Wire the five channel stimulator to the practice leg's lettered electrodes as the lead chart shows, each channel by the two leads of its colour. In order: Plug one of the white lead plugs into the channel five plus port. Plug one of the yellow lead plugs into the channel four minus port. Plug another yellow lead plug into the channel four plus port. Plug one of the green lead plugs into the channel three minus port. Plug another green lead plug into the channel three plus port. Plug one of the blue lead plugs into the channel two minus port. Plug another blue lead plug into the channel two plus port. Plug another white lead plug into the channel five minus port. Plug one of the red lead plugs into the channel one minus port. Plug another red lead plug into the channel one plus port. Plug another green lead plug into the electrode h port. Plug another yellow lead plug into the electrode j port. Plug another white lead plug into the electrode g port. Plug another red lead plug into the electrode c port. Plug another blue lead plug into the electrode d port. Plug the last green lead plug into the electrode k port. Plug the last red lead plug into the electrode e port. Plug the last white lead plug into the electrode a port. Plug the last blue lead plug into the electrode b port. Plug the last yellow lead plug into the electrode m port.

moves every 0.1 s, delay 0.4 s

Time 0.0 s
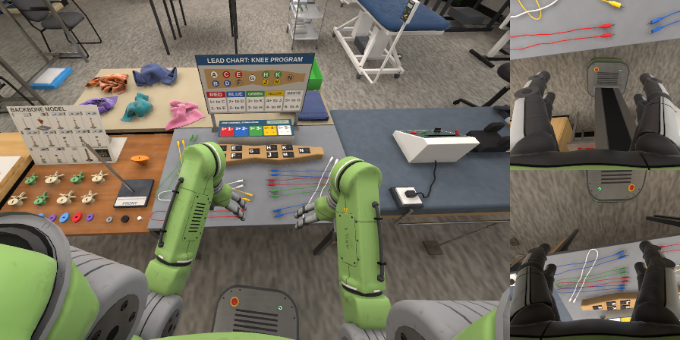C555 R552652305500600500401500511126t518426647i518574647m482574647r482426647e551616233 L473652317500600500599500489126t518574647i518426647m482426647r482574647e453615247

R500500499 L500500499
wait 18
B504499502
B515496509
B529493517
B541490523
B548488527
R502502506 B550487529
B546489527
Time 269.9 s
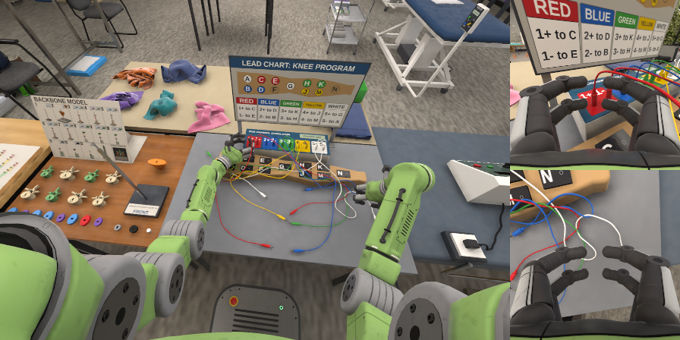C555 R604671334507597525596500471019t518482631i518518631m482518630r482482631e561628254 L493669408560500580580500440020t518518631i518482630m482482630r482518630e454637289

L473482480500492497500
L469486483498484492500
L465493485495476487500
L465499487492472484500
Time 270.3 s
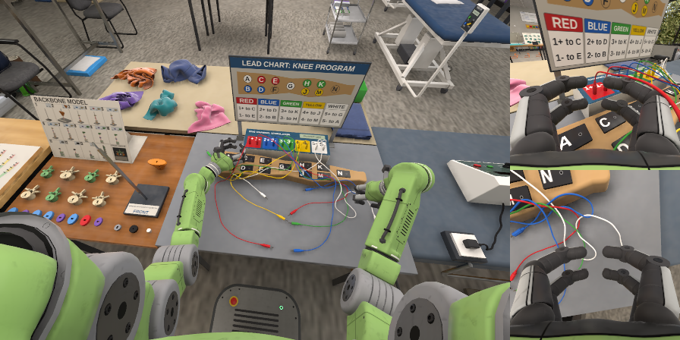C555 R604671335507597525596500471019t518482631i518518631m482518630r482482631e561628254 L483664396559501581581500441019t518518631i518482630m482482630r482517630e452641274

L467502490490471482500
L469503492488471481500
L471504493486472481500
L472504494485472481500
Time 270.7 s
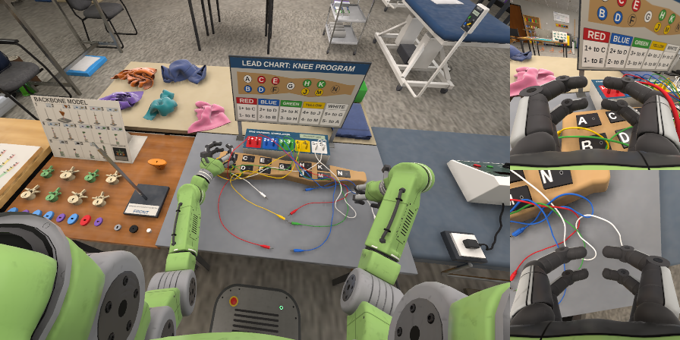C555 R604671335507597525596500471019t518482631i518518631m482518630r482482631e561628254 L469660390536500593592486464019t518518631i518482630m482482630r482517630e452643259

L473504494483473481500
L475505495481474481500e502467515
L476506496480474481500
L478507497480474481500
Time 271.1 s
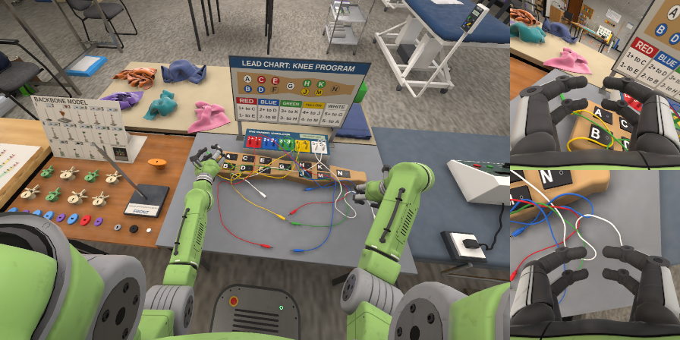C555 R604671335507597525596500471019t518482631i518518631m482518630r482482631e561628255 L455662387498514599591458507019t518518631i518482630m482483630r482517630e453637250

L479507497480475481500
L479505497480475481500e502487536
L480506498480475481500
L480506498480475480500
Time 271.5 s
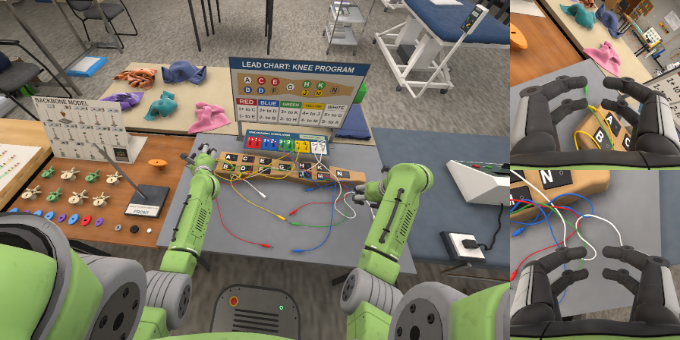C555 R604672335507597525596500471019t518482631i518518631m482518630r482482631e561628255 L443666385470542586565444550019t518518631i518482630m482483630r482517630e454625255

L480505499481474479500
L480506499482474479500
L479506499484475479500
Re500499501 L479506498485475478500e481485546
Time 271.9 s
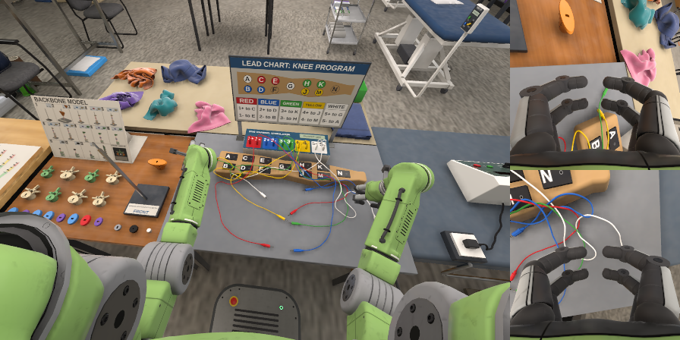C555 R604671335507597525596500471019t518482631i518518631m482518630r482482631e561628254 L434668384460572557526449582019t518518631i518482630m482483630r482517630e455618269

L479507498486475478500
L480507498489477480500
L480506498491480482500
L483508497494486486500
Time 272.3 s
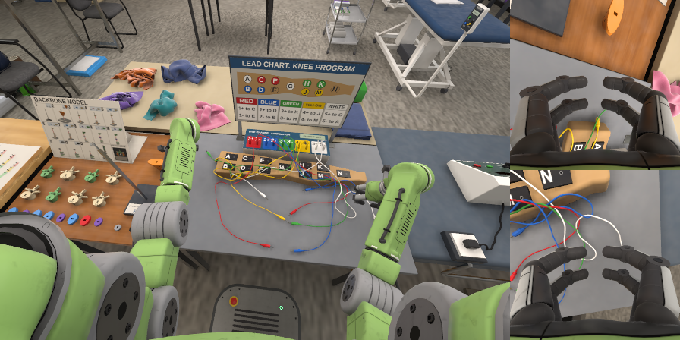C555 R604671335507597525596500471019t518482631i518518631m482518630r482482631e561628254 L425672382471593523480470593019t518518631i518482630m482483630r482517630e451609288

L487508498497490491500
L493506498499495496500
L498501498500498499500
hold
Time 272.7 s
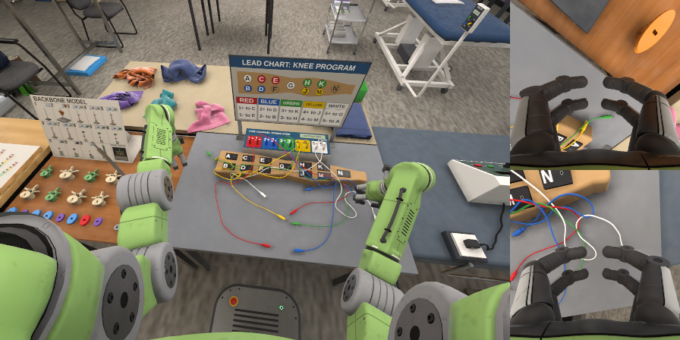C555 R604670334507597525596500471019t518482631i518518631m482518630r482482631e562627254 L418675381494600502446495584019t518518631i518482630m482483630r482517630e441603304

hold
hold
B507496500
B519489500
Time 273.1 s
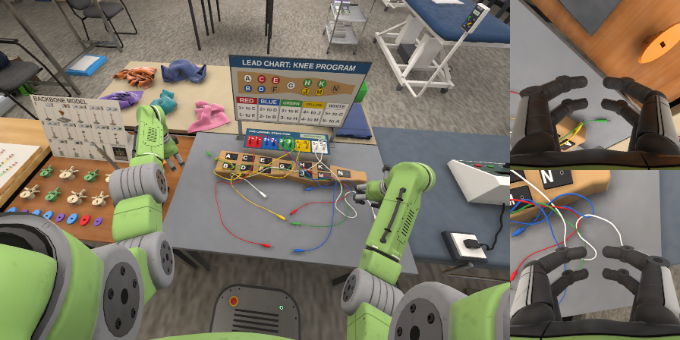C555 R604670334507597525596500471019t518482631i518518631m482518630r482482631e562627254 L415677381500600500440500580019t518518631i518482630m482483630r482517630e437601307

B532482500
L504501504 B540477500
B544475500
B542476500
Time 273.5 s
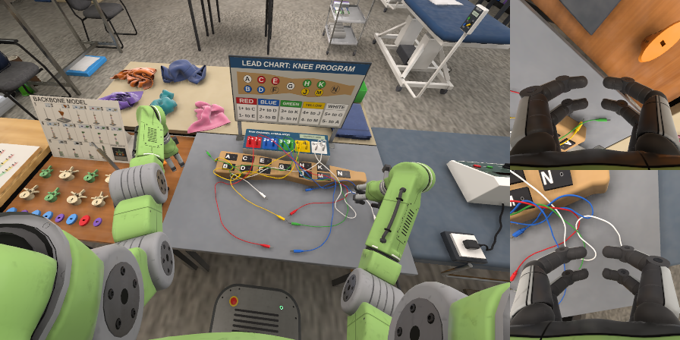C555 R605670335508596525596500471019t518482631i518518631m482518630r482482631e562627255 L416677382500600500440500580019t518518631i518482630m482483630r482517630e437602308

R499498498 B534480500
B523486500
hold
hold
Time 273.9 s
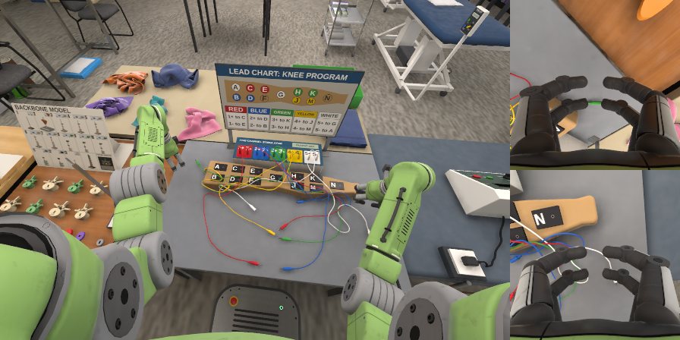C555 R604671334507597524596500471019t518482631i518518631m482518630r482482631e560627251 L415677381500600500440500580019t518518631i518482630m482483630r482517630e434601305

hold
hold
hold
hold
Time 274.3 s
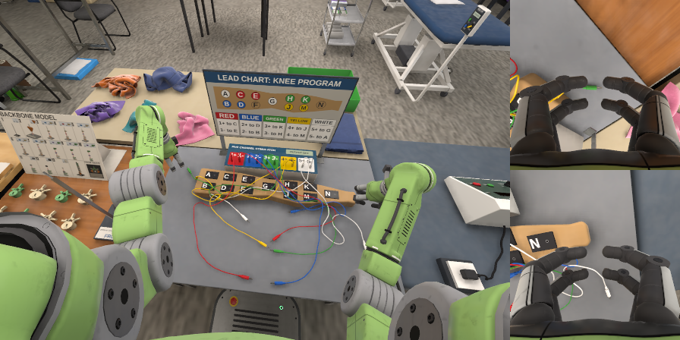C555 R603671333507597524596500471019t518482631i518518631m482518630r482482631e560627252 L414677379499600500440500580019t518518631i518482630m482483630r482517630e435602305

hold
hold
hold
hold
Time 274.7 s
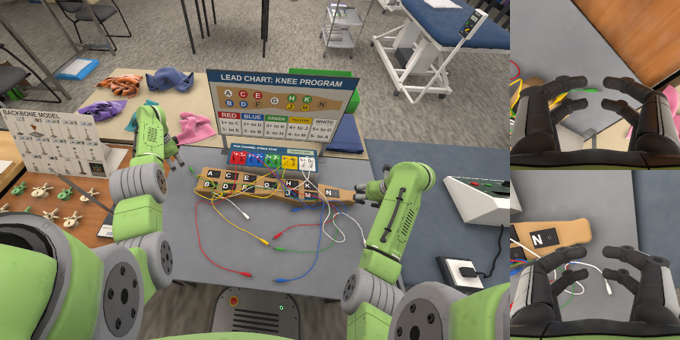C555 R604670335507597525596500471019t518482631i518518631m482518630r482482631e562627254 L416677381500600500440500580019t518518631i518482630m482483630r482517630e437602308

hold
L507509503500501500500
L513519507500502500500
L516523508500502500500
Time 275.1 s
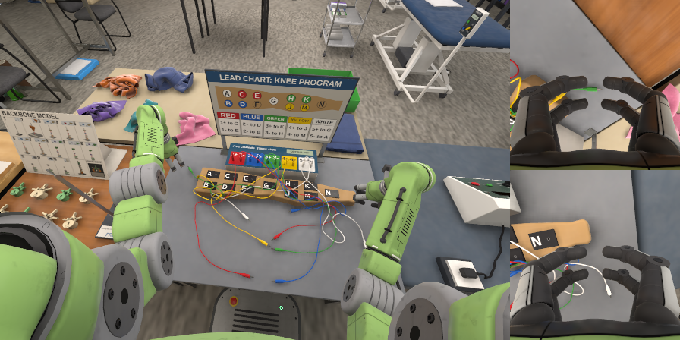C555 R604670334507597525596500471019t518482631i518518631m482518630r482482631e561627254 L415677381500600500440500580019t518518631i518482630m482483630r482517630e437602307

L515521508501502500500
L514521507501502500500
L514521506501502500500
L509520503
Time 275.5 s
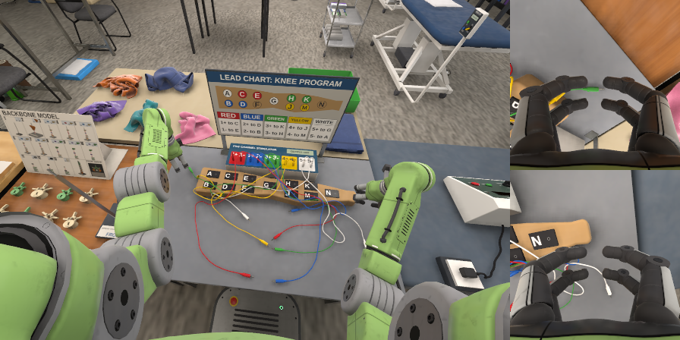C555 R604670334507597525596500471019t518482631i518518631m482518630r482482631e562627254 L419683383500600499441500581019t518518631i518482630m482483630r482517630e437603309

L503518501
L500514499
L499510498
L497505496
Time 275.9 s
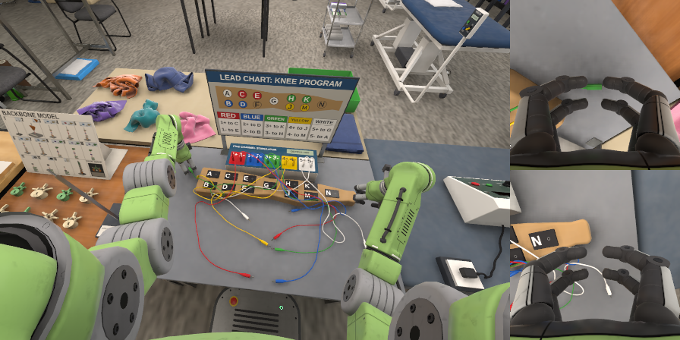C555 R604670334507597525596500471019t518482631i518518631m482518630r482482631e562627254 L425692386500600499444500583019t518518631i518482630m482483630r482517630e439605314

L493501494
L488499491
L485498488
L483499486
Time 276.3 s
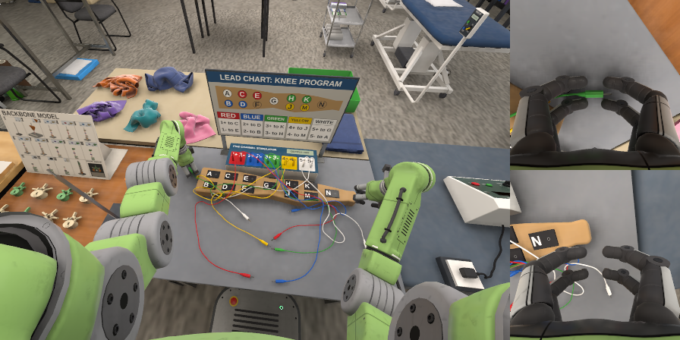C555 R604670334507597525596500471019t518482631i518518631m482518630r482482631e562627254 L425698386500600500444500583019t518518631i518482630m482483630r482517630e439607315

L484498487
L491493492
L498486497
L502477499500496500500
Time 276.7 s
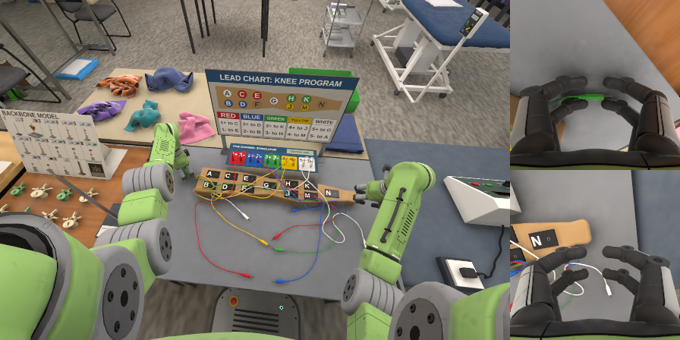C555 R604670334507597525596500471019t518482631i518518631m482518630r482482631e561627254 L419698382500600500444500583019t518518631i518482630m482483630r482517630e438609312

L504472498500490500500
L504475497499481500500
L504482496499474500500
L504487496499469500500
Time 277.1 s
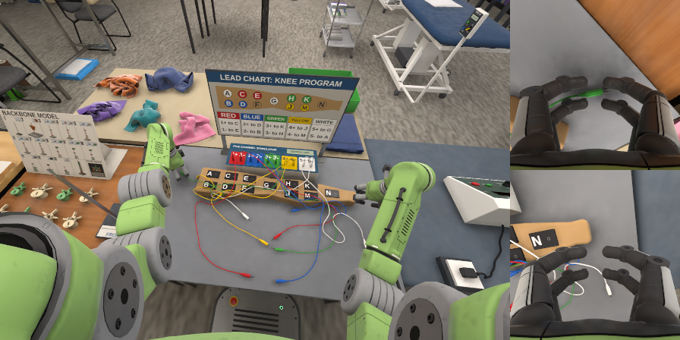C555 R604670334507597525596500471019t518482631i518518631m482518630r482482631e562627254 L416694380500600500443500582019t518518631i518482630m482483630r482517630e436609309

L504489497500467500500
L504491497500466500500
L504492497500466500500
L504493496500466499500
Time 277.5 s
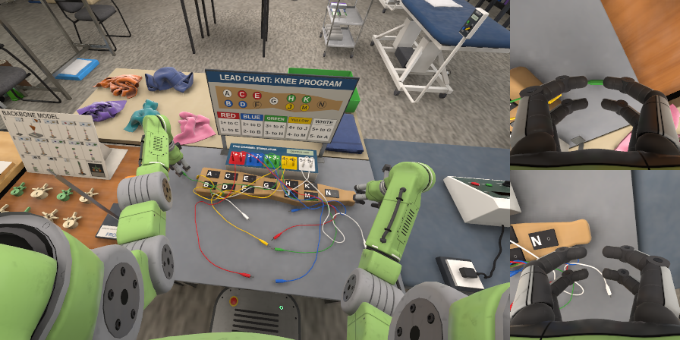C555 R604670334507597525596500471019t518482631i518518631m482518630r482482631e561627254 L417685379500600500421500561019t518518631i518482630m482483630r482517630e437608306

L504494496500467499500
L503496496500467500500
L503497496499467500500
L503498497500470500500
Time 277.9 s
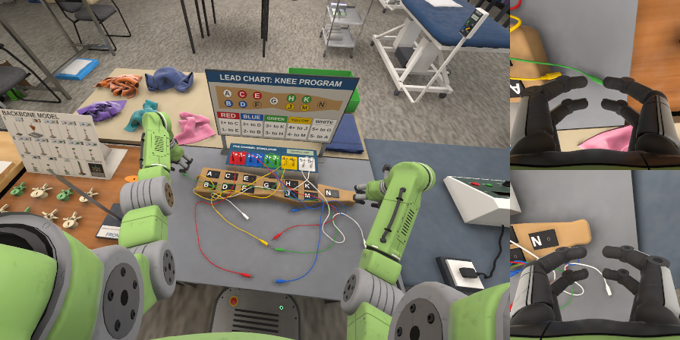C555 R604670334507597525596500471019t518482631i518518631m482518630r482482631e562627254 L419681378500600500401499516019t518518631i518482630m482483630r482517630e439610304

L503499498500474500500
L503502497500480500500
L503504498500486500500
L502504498500493500500
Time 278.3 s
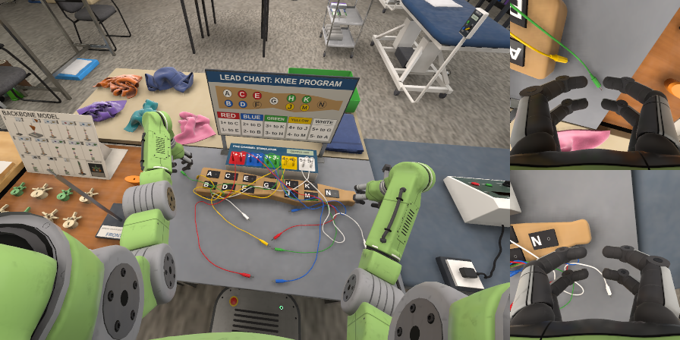C555 R604670334507597525596500471019t518482631i518518631m482518630r482482631e562627254 L421680377500600500405500468019t518518631i518482630m482483630r482517630e440612302

hold
hold
L501511499500492500500
L503522500500484500500
